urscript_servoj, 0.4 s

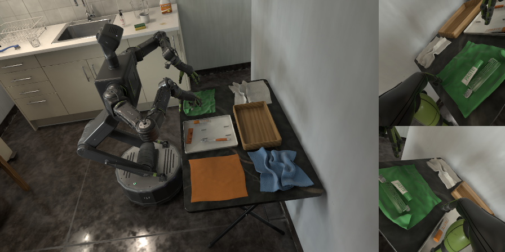R joints 84 53 -78 133 60 -79 61, 413 -131 98, 0 0 -100, 94 33 0, 96, tips 15 -11 123, 24 103 125, 6 106 125, -10 40 66, -21 39 60. L joints 88 57 -86 136 58 -77 67, 403 152 86, -1 0 -100, -97 26 1, 96, tips 15 12 123, 24 -105 124, 6 -106 125, -10 -40 66, -21 -39 60. Torso joints 259. Base. Camera 547 -1335 1029, -10 74 -66, 99 0 -15
servoj([1.4577, 0.9271, -1.3566, 2.3161, 1.0438, -1.3805, 1.0592]) # right
rq_move(0) # right
set_thumb([0.015, -0.011, 0.123]) # right
set_index([0.024, 0.103, 0.125]) # right
set_middle([0.006, 0.106, 0.125]) # right
set_ring([-0.010, 0.040, 0.066]) # right
set_little([-0.021, 0.039, 0.060]) # right
servoj([1.5388, 0.9994, -1.4943, 2.3694, 1.0138, -1.3423, 1.1641]) # left
rq_move(0) # left
set_thumb([0.015, 0.012, 0.123]) # left
set_index([0.024, -0.105, 0.124]) # left
set_middle([0.006, -0.106, 0.125]) # left
set_ring([-0.010, -0.040, 0.066]) # left
set_little([-0.021, -0.039, 0.060]) # left
set_torso([0.259])
set_base([0.000, 0.000, 0.0000])

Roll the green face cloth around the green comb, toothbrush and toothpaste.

servoj([1.4595, 0.8584, -1.3636, 2.3196, 1.0163, -1.4339, 1.1385]) # right
rq_move(85) # right
set_thumb([0.015, 0.012, 0.125]) # right
set_index([0.023, 0.085, 0.125]) # right
set_middle([0.006, 0.085, 0.125]) # right
servoj([1.5420, 0.9859, -1.4895, 2.3604, 1.0472, -1.3624, 1.1803]) # left
rq_move(91) # left
set_thumb([0.015, -0.013, 0.125]) # left
set_index([0.024, -0.083, 0.126]) # left
set_middle([0.006, -0.084, 0.126]) # left
set_little([-0.021, -0.039, 0.059]) # left
